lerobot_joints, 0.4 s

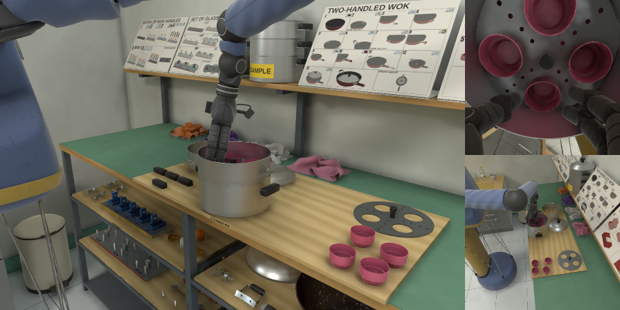R joints 104 35 -113 120 -65 12 -53, 605 -88 156, -15 14 -98, -69 -73 0, 62, tips 0 -42 177, 15 45 179, -15 40 178. Torso joints 786. Camera -44 -806 473, 68 67 -31, 70 -71 0
{"j1.pos": 104.1, "j2.pos": 34.9, "j3.pos": -112.9, "j4.pos": 119.9, "j5.pos": -64.6, "j6.pos": 11.9, "j7.pos": -52.6, "grip.pos": 41, "thumb_x.pos": 0.0, "thumb_y.pos": -42.0, "thumb_z.pos": 176.7, "index_x.pos": 15.2, "index_y.pos": 44.9, "index_z.pos": 178.5, "middle_x.pos": -15.2, "middle_y.pos": 40.3, "middle_z.pos": 178.2, "t1.pos": 785.7}

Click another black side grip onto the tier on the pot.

{"j1.pos": 108.9, "j2.pos": 30.5, "j3.pos": -110.2, "j4.pos": 121.7, "j5.pos": -66.2, "j6.pos": 14.9, "j7.pos": -53.5, "grip.pos": 46, "thumb_x.pos": 0.0, "thumb_y.pos": -47.0, "thumb_z.pos": 176.7, "index_x.pos": 15.2, "index_y.pos": 45.8, "index_z.pos": 178.2, "middle_x.pos": -15.2, "middle_y.pos": 45.3, "middle_z.pos": 178.2, "t1.pos": 785.8}
